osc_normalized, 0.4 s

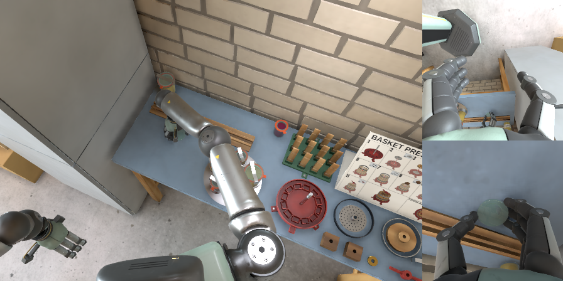R 680 -182 21, -1 -1 -100, 27 96 -1, 53, tips 0 -35 145, 23 28 147, 0 35 147, -23 27 147. L 352 290 244, -1 0 -100, 83 55 -1, 94, tips 0 57 145, 23 -54 147, 0 -55 147, -23 -54 147. Base. Camera 57 -110 1291, 39 -14 -91, -36 -93 -1

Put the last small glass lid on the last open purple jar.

[-0.002, -0.002, 0.023, 0.000, 0.000, 0.000, 0.41, 0.000, 0.031, -0.006, 0.000, -0.019, -0.004, 0.000, -0.023, -0.002, 0.000, -0.016, -0.005, 0.000, 0.000, 0.000, 0.000, 0.000, 0.000, -0.49, 0.000, 0.000, 0.000, 0.000, 0.000, 0.000, 0.000, 0.000, 0.000, 0.000, 0.000, 0.000, 0.000, 0.000, 0.000]
